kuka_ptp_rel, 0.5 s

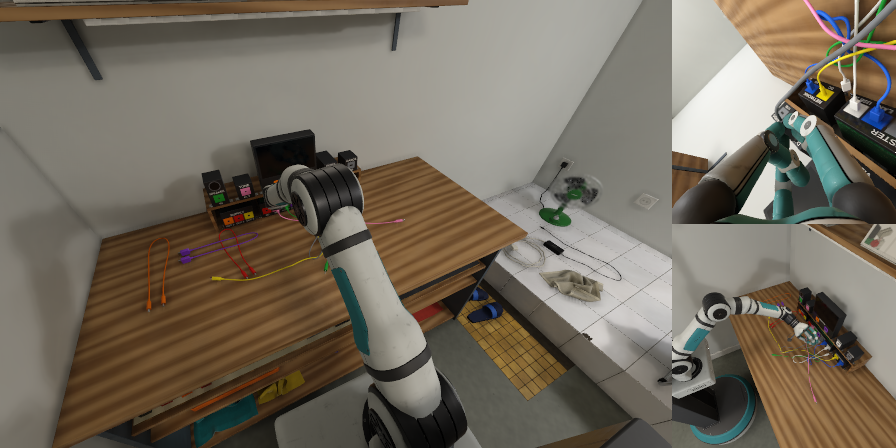R joints -6 45 83 -83 63 39, 774 -153 163, 38 -85 -36, 92 37 9, 24, tips 0 28 100, 11 -3 149, 11 13 149, -10 11 148, -4 -5 145. Torso joints 583. Base. Camera 19 153 735, 67 -30 -68, -41 -91 0

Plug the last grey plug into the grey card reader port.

PTP_REL {A1 3.92, A2 13.08, A3 -13.95, A4 -14.67, A5 6.58, A6 -2.33}
GRIP(8.5)
